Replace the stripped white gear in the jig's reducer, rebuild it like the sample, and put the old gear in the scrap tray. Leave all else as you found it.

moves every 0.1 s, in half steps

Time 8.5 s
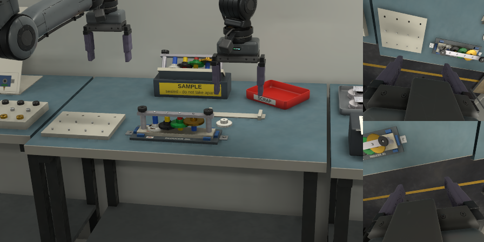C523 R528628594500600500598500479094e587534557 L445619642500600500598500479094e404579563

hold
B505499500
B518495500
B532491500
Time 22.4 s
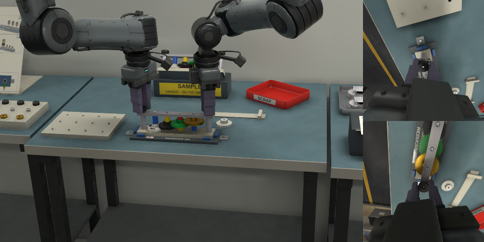C523 R510653626500600500472500596025e556571566 L465654635500600500550500587025e425578565

R500500500500386500500 L500500500500386500500e500500500
R500500500500386500500 L500500500500386500500e498502501
R500500500500386500500 L500500500500386500500e501500502
R500500500500386500500 L501500502500386500500e501500502
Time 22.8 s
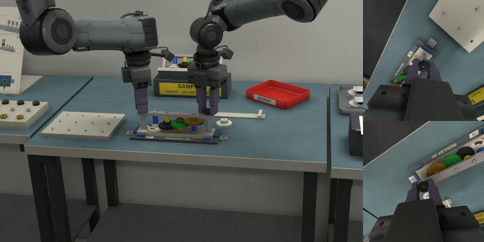C523 R510653626500600500409500541025e563565575 L465654635500600500466500594025e425578565

R500500500500386500500 L501500502500386500500e498500501
R500500500500386500500 L500500500500386500500e500500500
R500500500500394500500 L500500500500394500500e503500501
R500500500500436500500 L500500500500434500500
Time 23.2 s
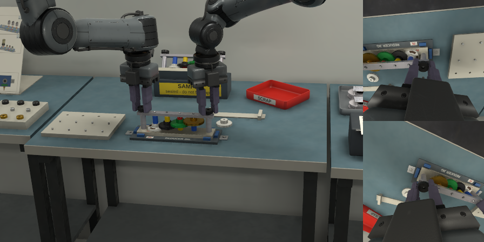C523 R511653626500600500409500458025e566559583 L465653635500600500407500537025e425578565

R500500500500478500500 L498500501500476500500
hold
hold
R500500500500500500510 L498500501500500500510
R500500500500500500507 L498500501500500500507
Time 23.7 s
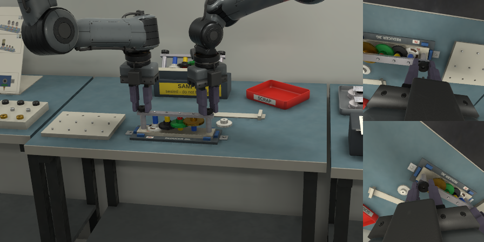C523 R511653626500600500414500450025e566558583 L465653635500600500404500527025e426578565

hold
hold
hold
hold
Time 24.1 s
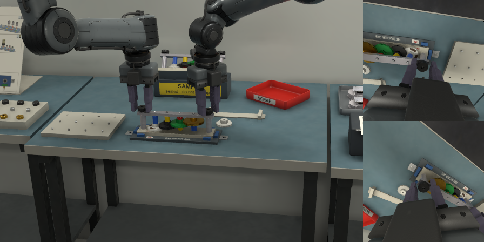C523 R511653626500600500414500450032e566558583 L465653636500600500404500527032e426578565

R500500500501508502500 L502500499500508500500
R500500500501548502500 L502500499500548500500e469506503
R500500500500592500500 L500500500500592500500
R497500499500612500500 L497500499500612500500
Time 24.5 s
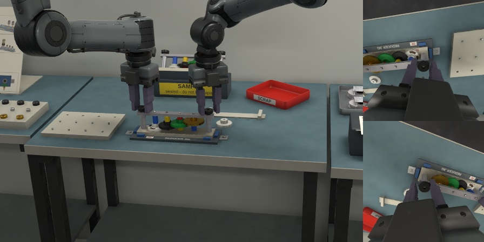C523 R511653626500600500401500484032e566561580 L465654635500600500419500559032e420579566

R500500500500614500500 L500500500500616500500
R503500501499614498500 L502500499500614500500
R500500500499614498500 L500500500499612498500
R497500499500614500500 L498500501499612498500
